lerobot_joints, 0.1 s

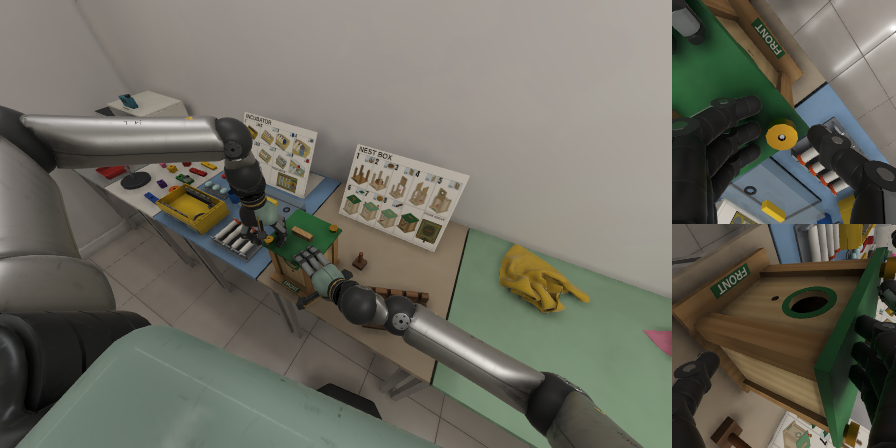R joints 35 17 -77 112 -14 -51 51, 419 206 143, 44 69 -57, 31 48 82, 109, tips 0 -64 145, 23 63 147, 0 63 147, -23 63 147. L joints 113 64 -120 118 -78 4 86, 444 350 205, 0 0 -100, -57 82 0, 38, tips 0 29 145, 23 -27 146, 0 -27 147, -23 -27 147. Torso joints 805. Base. Head 20 48. Camera 126 28 730, 63 22 -75, 34 -94 0
{"right_j1.pos": 34.9, "right_j2.pos": 17.4, "right_j3.pos": -77.4, "right_j4.pos": 112.2, "right_j5.pos": -14.4, "right_j6.pos": -50.5, "right_j7.pos": 51.2, "right_grip.pos": 87, "right_thumb_x.pos": 0.0, "right_thumb_y.pos": -64.1, "right_thumb_z.pos": 144.6, "right_index_x.pos": 23.0, "right_index_y.pos": 63.0, "right_index_z.pos": 146.5, "right_middle_x.pos": 0.0, "right_middle_y.pos": 63.0, "right_middle_z.pos": 146.5, "right_ring_x.pos": -23.0, "right_ring_y.pos": 63.0, "right_ring_z.pos": 146.5, "left_j1.pos": 112.9, "left_j2.pos": 64.2, "left_j3.pos": -119.6, "left_j4.pos": 117.7, "left_j5.pos": -77.6, "left_j6.pos": 4.2, "left_j7.pos": 85.9, "left_grip.pos": 30, "left_thumb_x.pos": 0.0, "left_thumb_y.pos": 29.0, "left_thumb_z.pos": 144.7, "left_index_x.pos": 23.0, "left_index_y.pos": -26.7, "left_index_z.pos": 146.2, "left_middle_x.pos": 0.0, "left_middle_y.pos": -27.2, "left_middle_z.pos": 146.6, "left_ring_x.pos": -23.0, "left_ring_y.pos": -26.8, "left_ring_z.pos": 146.6, "t1.pos": 805.0, "forward.pos": 0.0, "left.pos": 0.0, "turn_left.pos": 0.0, "pan.pos": 19.6, "tilt.pos": 48.3}

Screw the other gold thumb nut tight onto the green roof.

{"right_j1.pos": 34.7, "right_j2.pos": 16.5, "right_j3.pos": -76.7, "right_j4.pos": 110.9, "right_j5.pos": -18.2, "right_j6.pos": -51.8, "right_j7.pos": 53.1, "right_grip.pos": 75, "right_thumb_x.pos": 0.0, "right_thumb_y.pos": -64.3, "right_thumb_z.pos": 144.5, "right_index_x.pos": 23.0, "right_index_y.pos": 48.7, "right_index_z.pos": 149.4, "right_middle_x.pos": 0.0, "right_middle_y.pos": 48.9, "right_middle_z.pos": 149.5, "right_ring_x.pos": -23.0, "right_ring_y.pos": 48.9, "right_ring_z.pos": 149.5, "left_j1.pos": 112.5, "left_j2.pos": 64.2, "left_j3.pos": -118.9, "left_j4.pos": 117.7, "left_j5.pos": -77.6, "left_j6.pos": 4.3, "left_j7.pos": 113.4, "left_grip.pos": 31, "left_thumb_x.pos": 0.0, "left_thumb_y.pos": 29.1, "left_thumb_z.pos": 144.6, "left_index_x.pos": 23.0, "left_index_y.pos": -27.0, "left_index_z.pos": 146.3, "left_middle_x.pos": 0.0, "left_middle_y.pos": -27.3, "left_middle_z.pos": 146.6, "left_ring_x.pos": -23.0, "left_ring_y.pos": -26.6, "left_ring_z.pos": 146.7, "t1.pos": 803.2, "forward.pos": 0.0, "left.pos": 0.1, "turn_left.pos": 0.0, "pan.pos": 19.6, "tilt.pos": 48.2}
